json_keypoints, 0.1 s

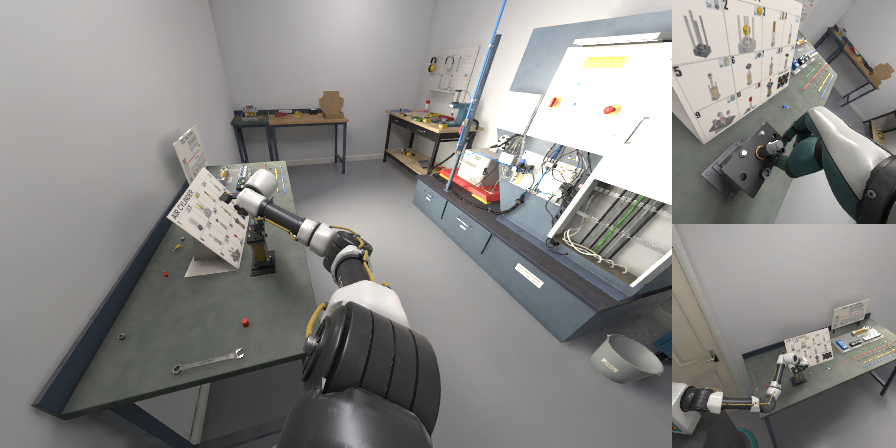R 457 -661 1037, 1 0 -100, 69 -72 1, 5, tips 19 32 124, 16 60 126, 7 45 70, -10 42 62, -21 40 56. Base. Head -74 35. Camera 22 -92 1510, 21 -79 -58, -96 -27 1
{"arm": {"points": [455.6, -661.1, 1157.5, 448.1, -651.8, 1037.4, 465.7, -670.3, 1037.6], "thumb": [18.5, 32.0, 124.4], "index": [15.6, 60.3, 125.7], "middle": [6.8, 44.7, 69.6], "ring": [-10.1, 41.7, 62.2], "little": [-21.3, 40.5, 56.5]}, "base": [0.0, 0.0, 0.000], "head": [-1.300, 0.608]}

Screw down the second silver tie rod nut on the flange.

{"arm": {"points": [455.5, -661.5, 1157.4, 447.1, -651.3, 1037.3, 466.5, -671.6, 1037.5], "thumb": [10.5, 31.0, 124.4], "index": [22.6, 61.3, 125.7], "middle": [6.8, 44.6, 68.7], "ring": [-10.1, 41.7, 62.4], "little": [-20.9, 40.5, 56.4]}, "head": [-1.299, 0.608]}
